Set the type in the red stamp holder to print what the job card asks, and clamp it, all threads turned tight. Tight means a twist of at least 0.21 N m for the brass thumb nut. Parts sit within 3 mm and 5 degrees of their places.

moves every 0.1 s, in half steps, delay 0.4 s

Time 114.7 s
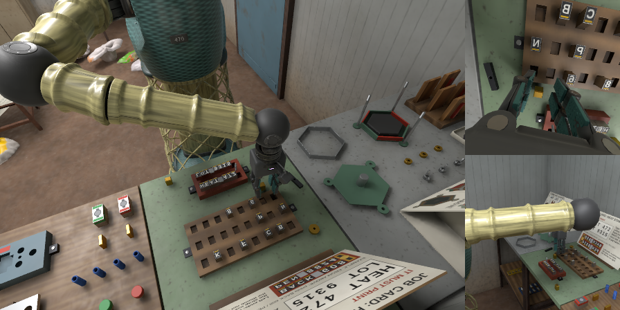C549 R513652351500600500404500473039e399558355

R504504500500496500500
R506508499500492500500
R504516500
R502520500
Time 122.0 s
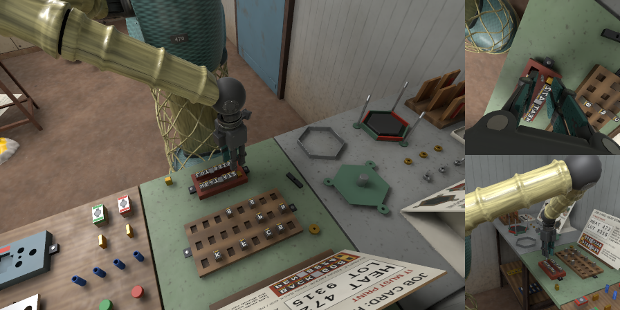C549 R488644372501600500563499422032e390521362

R388506502500434502500
R390506500500434502500
R398512499500434502500
R410526500500434502500
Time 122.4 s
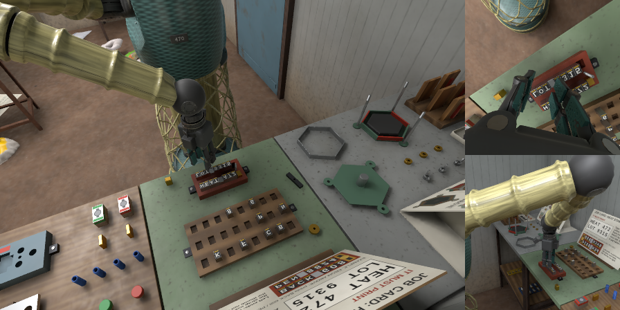C549 R464645374501600499593499463038e367520364

R436532498500444502500
R466528497500464502500
R490518499500482502500
Re498510496
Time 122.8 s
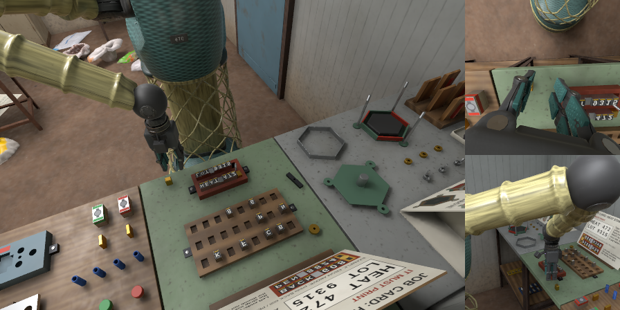C549 R440648374501600499599499512038e343522369

R502502500
hold
hold
hold
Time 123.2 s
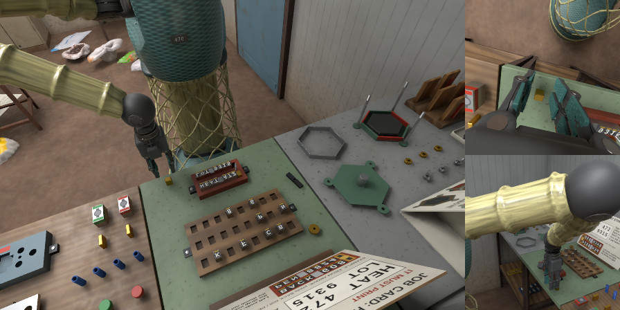C549 R433653373501600499593500536038e335525371

hold
hold
R502502498502500500500
R506508497
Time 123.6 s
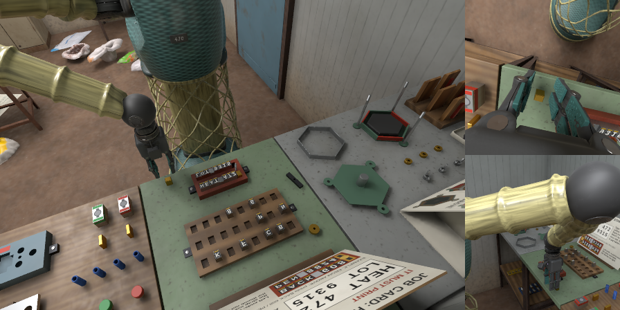C549 R433653373500600499593500536038e335526371

R506514497
R502518500
R500518502
R500516502500500498470
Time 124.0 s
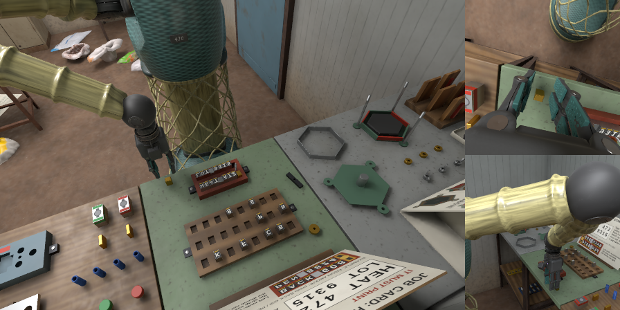C549 R433654373500600500593500536038e335526370

R500510500
hold
hold
R500496500500502502500
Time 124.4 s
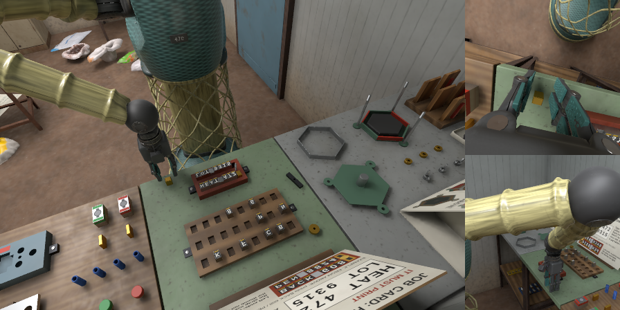C549 R434658373500600500593500536038e337528369

R502476502500512502500
R510452503500524500500
R527430506500542500500
R547420510500560500500
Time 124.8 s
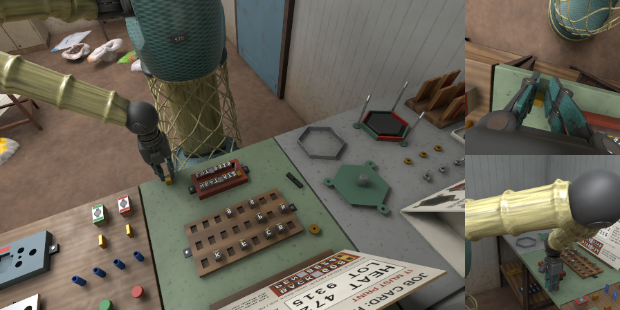C549 R434658373501600500593499536019e337529369

R574438513500566500500
R596466517500562502500
R608486518500558502500
R610496518500556500500
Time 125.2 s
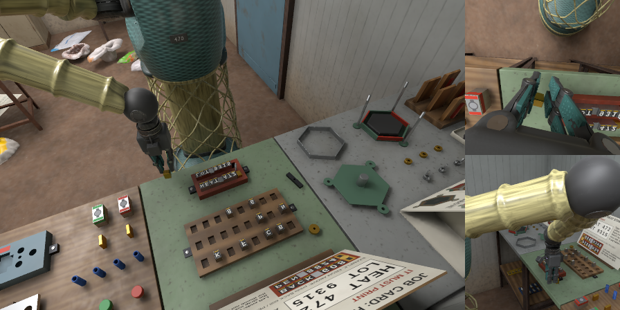C549 R438647373501600500599499511019e337524371

R608500518500556498500e609500480
R608498516498556498500e607502486
R608500514498556498500e608498492
R606504513500556498500
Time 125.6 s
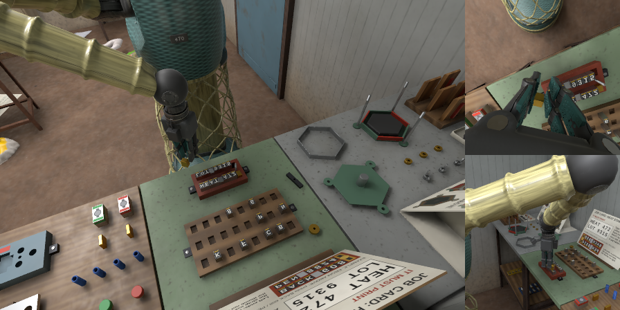C549 R459640377499600500594501465019e356516367

R597516509500558498500
R581528505500558498500
R548530502498540498500e569496510
R516524499498522500500e545480514
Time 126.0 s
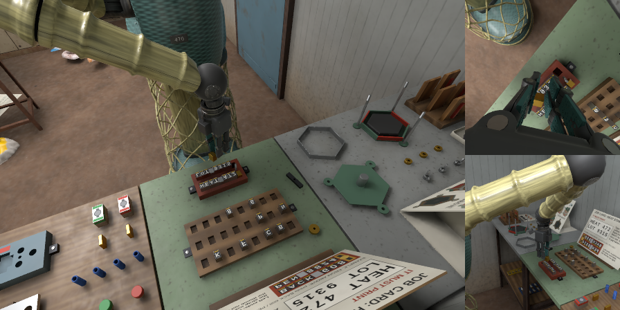C549 R483640381500600500570500429019e381516364

R500510498e521482510
R498500498500502498500e507490505
Re500498502
hold
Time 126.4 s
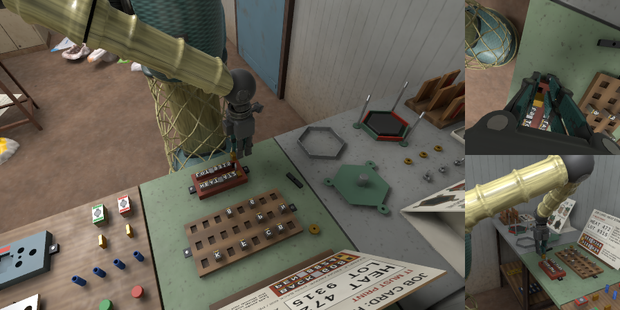C549 R497646382500600500541500409019e401517365

hold
hold
R500514500e514498503
R498528500e527496506
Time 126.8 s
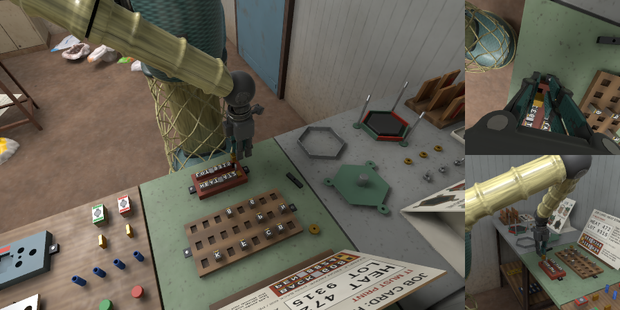C549 R497646382501600499539499408019e404514366

R498528500e525496506
R498520498e519496506
R498518500e521496506
R498518500e521496506
R500518500e521498506
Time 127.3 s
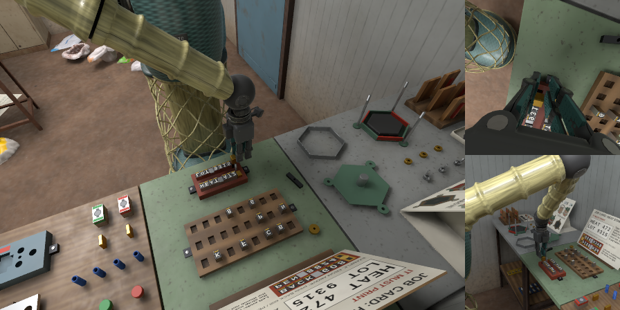C549 R497649382501600500539499408019e406514367

R500514500e516500505
R500506500e510498503
hold
R500500500
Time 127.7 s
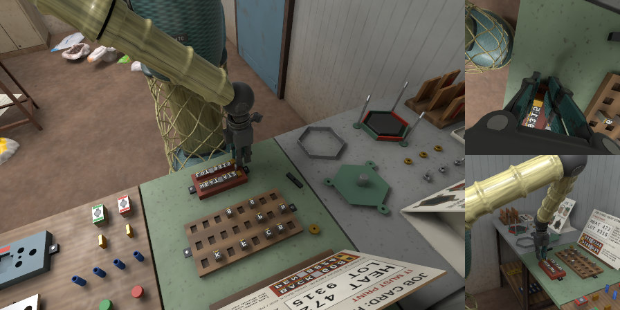C549 R496654381501600499539499408019e411513368

hold
R500500500500500500510
R500500500500500500508
hold
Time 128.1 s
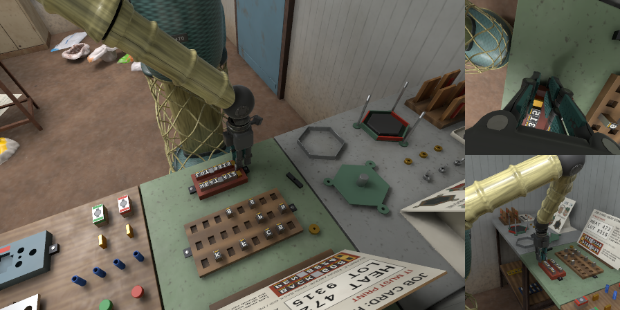C549 R497656381501600499539499408019e413513368

hold
R500498500
R500480500
R500460500
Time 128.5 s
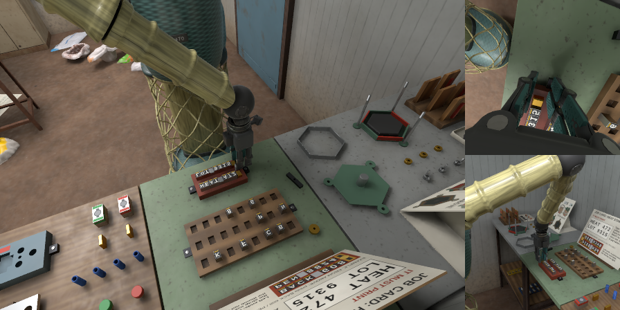C549 R497656381501600500539499408027e413513368

R502452500500498500500
R508458499500492500500
R531482487500466502500
R554504477500440502495
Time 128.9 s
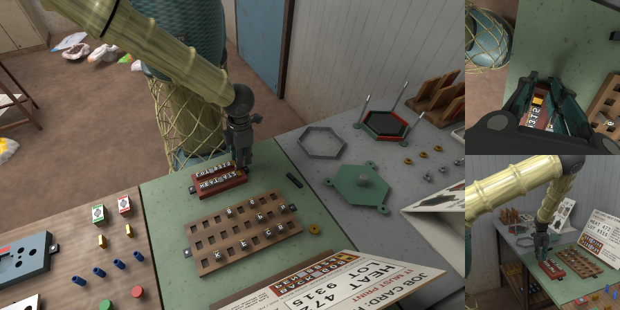C549 R497653381501600499539499408027e412512369

R570518472500422500500
R578520469500412500500
R580520469500408500500
R579520467500408500500
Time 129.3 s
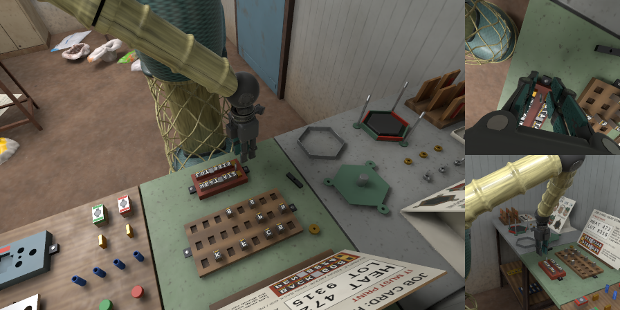C549 R501647380500600499555499416027e410510369

R579520467498406498500
R579520467498408498500
R576520471498412498500
R568520474500420498500
